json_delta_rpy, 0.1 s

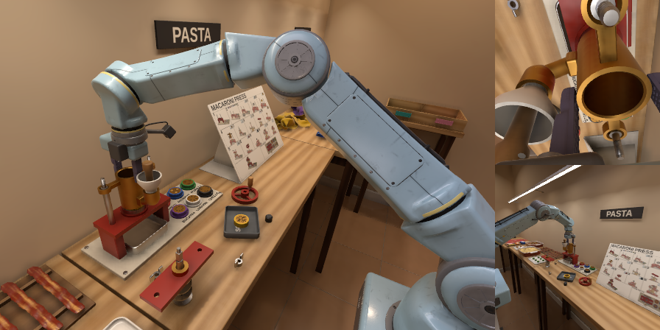R 702 42 203, -1 0 -100, 100 -2 -1, 56. Base. Camera 266 385 528, 38 -79 -48, -88 -46 7

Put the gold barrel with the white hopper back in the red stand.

{"arm": {"position": {"x": 0.0, "y": 0.1, "z": -2.4}, "grip": 0.64}}
